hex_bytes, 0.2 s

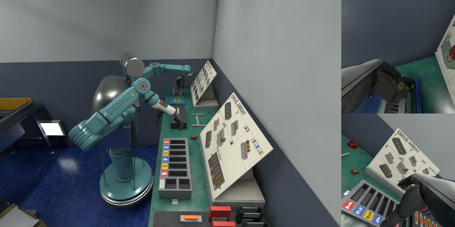R -25 460 654, 0 100 0, 98 0 -19, 96, tips 15 -12 123, 21 106 124, 4 106 125. L 81 636 1547, 0 100 0, 55 0 -83, 24, tips 16 -27 124, 24 -65 125, 7 -67 125. Base. Camera 701, -1 52 86, 100 3 0

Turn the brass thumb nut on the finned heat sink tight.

800800800800800800000800800800800800800800800800800800800800800800CFF8017B38017FC84A7F97FF841800800800800
